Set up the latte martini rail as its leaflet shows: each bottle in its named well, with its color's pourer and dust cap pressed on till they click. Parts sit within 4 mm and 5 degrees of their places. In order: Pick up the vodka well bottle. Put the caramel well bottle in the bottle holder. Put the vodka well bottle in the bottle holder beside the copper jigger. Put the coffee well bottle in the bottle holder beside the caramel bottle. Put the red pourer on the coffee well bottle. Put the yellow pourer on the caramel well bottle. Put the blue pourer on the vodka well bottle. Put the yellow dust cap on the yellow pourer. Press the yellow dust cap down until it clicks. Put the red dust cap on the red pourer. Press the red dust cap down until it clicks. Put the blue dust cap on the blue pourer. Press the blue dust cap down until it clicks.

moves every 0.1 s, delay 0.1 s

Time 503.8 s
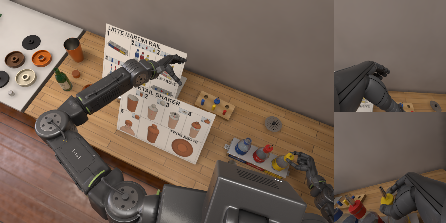C565 R624766326432549555564503577013t514521604i513557606m505538553r491536547l482535543e635710218 L513710391576564487483501401081t513510603i518411604m503410605r489410602l477412586e422679322

R500492499
hold
hold
R499497499
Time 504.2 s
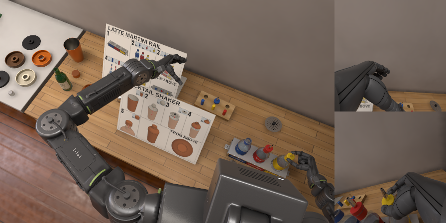C565 R624764326432549554564503577013t511521604i512557606m505538553r491536547l482535543e636708218 L513710391576564487483500401081t513510603i518411604m503410605r489410602l477412586e422679321

hold
hold
hold
hold
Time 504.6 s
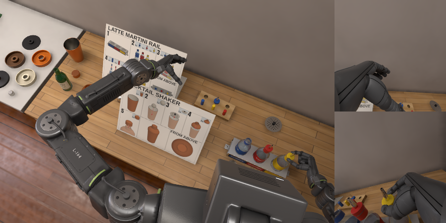C565 R624764326432549554564503577013t511521604i512557606m505538553r491536547l482535543e637708218 L513710391576564487483500401081t513510603i518411604m503410605r489410602l477412586e422679321

Re496504498
Re494507497
Re491509496
hold
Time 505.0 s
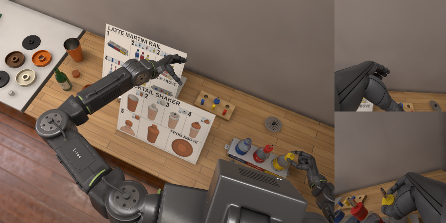C565 R624764326432549554564503577013t511521604i512557606m505538553r491536547l482535543e636709218 L513710391576564487483500401081t513510603i518411604m503410605r489410602l477412586e422679321

hold
hold
hold
hold
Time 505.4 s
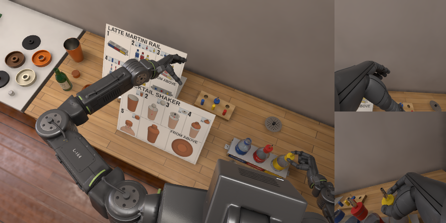C565 R624764326432549554564503577013t511521604i512557606m505538553r491536547l482535543e634710217 L513710391576564487483500401081t513510603i518411604m503410605r489410602l477412586e422679321

R500501498
R500504498t503521494i504478493
Rt501507498i501492498
R499502499t500499500i499500500
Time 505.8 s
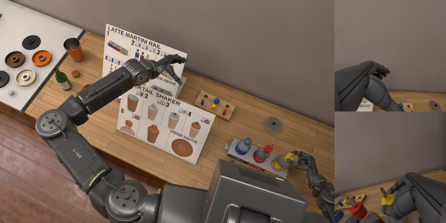C565 R625764326432549554564503577014t512521604i513557606m505538553r491536547l482535543e634711217 L513710391576564487483500401081t513510603i518411604m503410605r489410602l477412586e422679321

R499500499t500499500i499501500
Rt500498500i500501500
Rt500498500i500502500
Rt500495500i500505499m500500501r500499501l500500501
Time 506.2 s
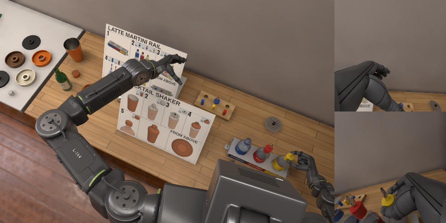C565 R624765326432549554564503577017t511519604i512560606m505538553r491536547l482535543e633712217 L513710391576564487483500401081t513510603i518411604m503410605r489410602l477412586e422679321

Rt501494500i501507499m500499504r500499504l500498502
Rt501496500i501506499m500498506r500499503l500499504
Ri501502500m500499506r500499506l500499503
R500499498m500500505
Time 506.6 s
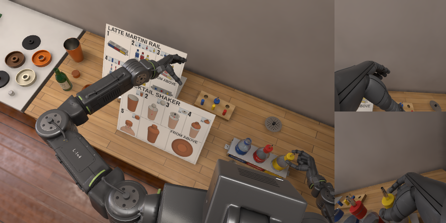C565 R624765325432549554564503577025t512514604i513567605m505536558r491535550l482533546e633712217 L513710391576564487483500401081t513510603i518411604m503410605r489410602l477412586e422679322

R505494494i500498500l500500503
R512489490t501499500i499500500m500500502r500500502e505488493
R522482486e510479491
R530476487500500499500i500501500e516472493
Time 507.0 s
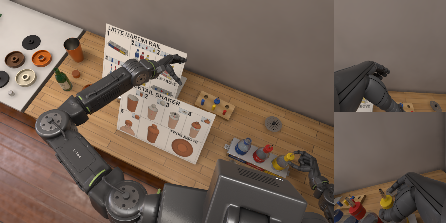C565 R626763324432549554564503577025t512513604i512566605m505537562r491534555l481533549e633710216 L513710391576564487483500401081t513510603i518411604m503410605r489410602l477412586e422679321

R533472504499501497500l501500501e530463509
R530470524497501494500e542455529
R517472541494500489500
R504477547491500487500
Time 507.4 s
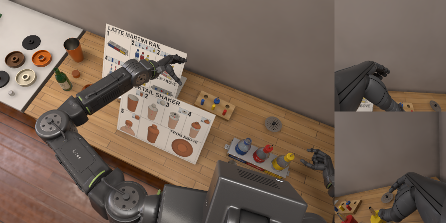C565 R636755326434552554564502577026t513513604i513566605m505536562r491534555l482533550e641700217 L513710391576564487483501401081t513510603i518411604m503410605r489410602l477412586e422679321

R495486540492501488500
R492494529495501491500
R493499515
R496500506
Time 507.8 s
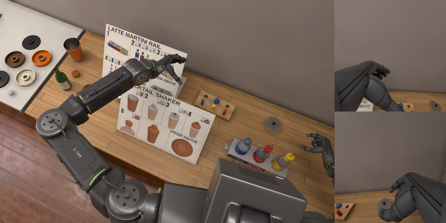C565 R635751339441563550565500576026t513513604i513566605m505536562r491534555l482533550e652687233 L513710392576564487483500401081t513510603i518411604m503410605r489410602l477412586e422679322

hold
hold
hold
hold
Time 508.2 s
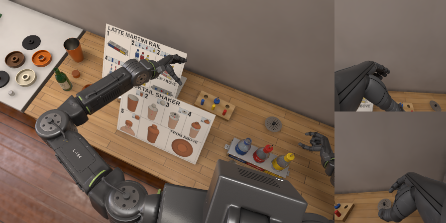C565 R635752340442564550565499576026t513513604i513566605m505536562r491534555l482533550e653686236 L513710391576564487483501401081t513510603i518411604m503410605r489410602l477412586e422679321

Re499502499
Re498505498
Re497507496
Re496510495
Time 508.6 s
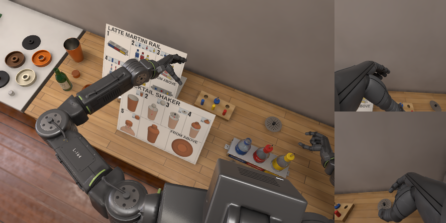C565 R635752340442564550565499576026t513513604i513566605m505536562r491534555l482533550e653687236 L513710391576564487483500401081t513510603i518411604m503410605r489410602l477412586e422679321

Re495512494
Re495512494
Re494513493
Re493514493
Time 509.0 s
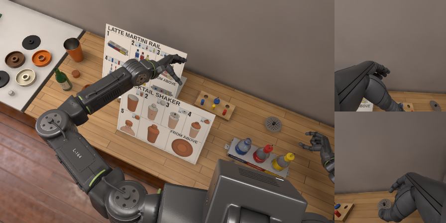C565 R635752340442564550565500576026t513513604i513566605m505536562r491534555l482533550e652690234 L513710391576564487483500401081t513510603i518411604m503410605r489410602l477412586e422679321

Re492516493
Re489521491
Re485527489
R499499499500500500500e478537487
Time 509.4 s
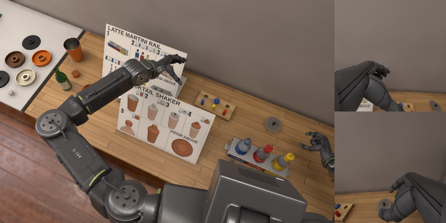C565 R635752340442564550565500576026t513513604i513566605m505536562r491534555l482533550e649695231 L513710391576564487483500401081t513510603i518411604m503410605r489410602l477412586e422679321

Re470546487
Re473540490
hold
hold
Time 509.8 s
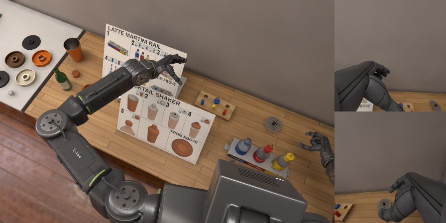C565 R635752340442564550565500576026t513513604i513566605m505536562r491534555l482533550e642707227 L513710391576564487483500401081t513510603i518411604m503410605r489410602l477412586e422679321

R499499499
hold
hold
hold
B501499503
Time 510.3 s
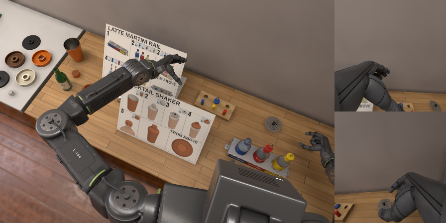C565 R635752340442564550565500576026t513513604i513566605m505536562r491534555l482533550e640709226 L513710391576564487483500401081t513510603i518411604m503410605r489410602l477412586e422680321

B502497513
B505493528
B507489544
B510486556
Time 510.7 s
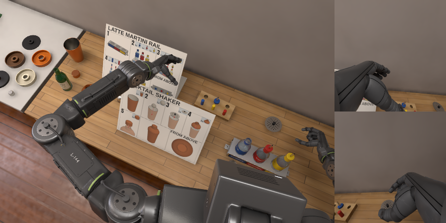C565 R631751346439564547561499579026t513513604i513566605m505536562r491534555l482533550e642709231 L507710391576564491488501401081t513510603i518411604m503410605r489410602l477412586e420680318

B512485566
B513483573
B513482577
B514482577
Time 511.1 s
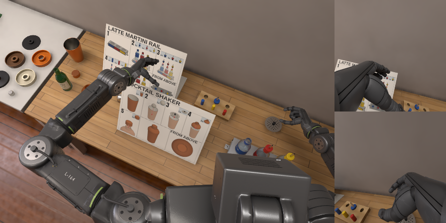C565 R617752369431564534544500590026t513513604i513566605m505536562r491534555l482533550e648709256 L487710389577564506508500400081t513510603i518411604m503410605r489410602l477412586e415680302

B513483574
B512484567
B510486558
B508489546
